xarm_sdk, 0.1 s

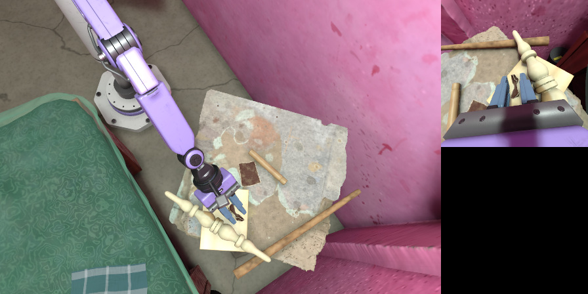R 520 592 742, 41 59 -69, 82 -57 0, 25. Camera 591 559 1639, -25 -4 -97, -21 98 1
arm.set_servo_cartesian([519.5, 592.0, 742.2, -179.9, -46.3, 54.9])
arm.set_gripper_position(223)

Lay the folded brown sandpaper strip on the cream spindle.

arm.set_servo_cartesian([519.5, 592.0, 740.2, -179.9, -46.3, 54.9])
